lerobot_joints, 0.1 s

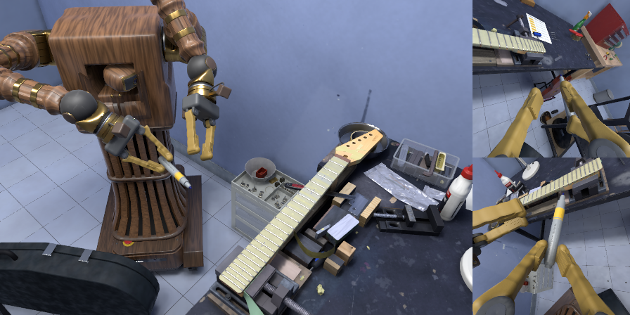R joints 109 6 77 76 122 31 39, 535 179 170, 22 77 -60, 45 -62 -64, 14. L joints 160 -17 -18 127 139 -38 103, 538 265 200, 88 -6 -47, 36 -58 73, 30. Torso joints 215. Camera 1159 289 731, -74 7 -67, 8 100 1
{"right_j1.pos": 108.9, "right_j2.pos": 6.2, "right_j3.pos": 77.0, "right_j4.pos": 76.1, "right_j5.pos": 121.7, "right_j6.pos": 31.4, "right_j7.pos": 38.7, "right_grip.pos": 14, "left_j1.pos": 160.3, "left_j2.pos": -16.7, "left_j3.pos": -18.3, "left_j4.pos": 127.3, "left_j5.pos": 139.2, "left_j6.pos": -37.7, "left_j7.pos": 103.4, "left_grip.pos": 30, "t1.pos": 214.6}

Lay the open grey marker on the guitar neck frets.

{"right_j1.pos": 108.9, "right_j2.pos": 6.2, "right_j3.pos": 77.0, "right_j4.pos": 76.1, "right_j5.pos": 121.7, "right_j6.pos": 31.4, "right_j7.pos": 38.7, "right_grip.pos": 0, "left_j1.pos": 161.0, "left_j2.pos": -19.8, "left_j3.pos": -12.4, "left_j4.pos": 127.8, "left_j5.pos": 147.9, "left_j6.pos": -35.8, "left_j7.pos": 100.3, "left_grip.pos": 30, "t1.pos": 214.5}
